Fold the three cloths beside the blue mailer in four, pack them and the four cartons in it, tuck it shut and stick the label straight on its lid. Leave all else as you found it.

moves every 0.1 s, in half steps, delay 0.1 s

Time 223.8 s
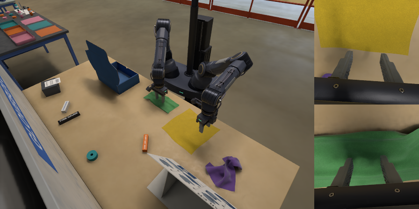C545 R493714474500600501429500571049e504610537 L554695394500600500576500564049e605631454

hold
hold
L497498505
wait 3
R500502500
R498504501
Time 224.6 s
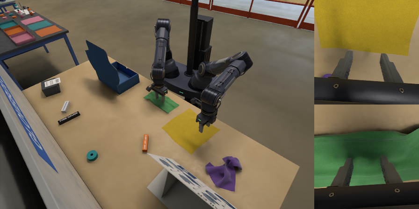C545 R493714474500600500429500571049e504610537 L553695395500600500576500564049e605631454

R499506503
R499508503
R501508502
R501508502
R499508503
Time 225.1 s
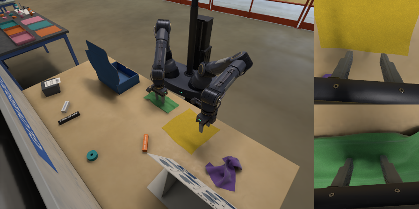C545 R493716474500600500429500571049e504611536 L553695395500600500576500564049e605631454

R499508503
R499506503
R499498503
hold
hold
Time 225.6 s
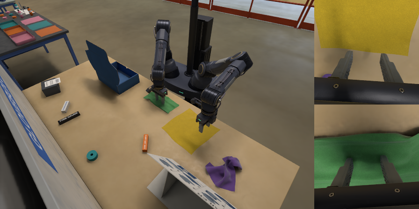C545 R493717474500600500429500571049e503611536 L553695395500600500576500564049e605631454

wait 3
R501500504
R501502504
R501506502
R499506503
hold
hold
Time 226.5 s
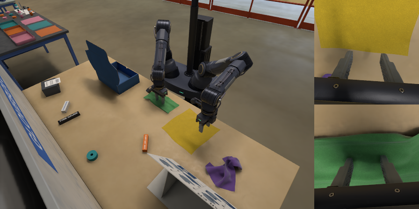C545 R493717474500600500429500571049e503611536 L553695395500600500576500564049e605631454

hold
hold
R499506503500500500496
hold
R499506504500502500496
hold
R501504504500500500495
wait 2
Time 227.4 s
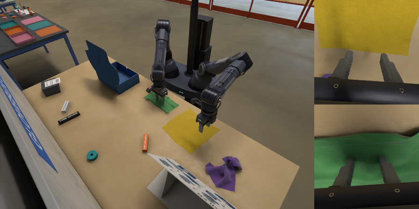C545 R493717474500600500430500571045e504611536 L553695395500600500576500564049e605631454

R499506504
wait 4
R499506504500500500497
hold
hold
hold
R501504504500500500497
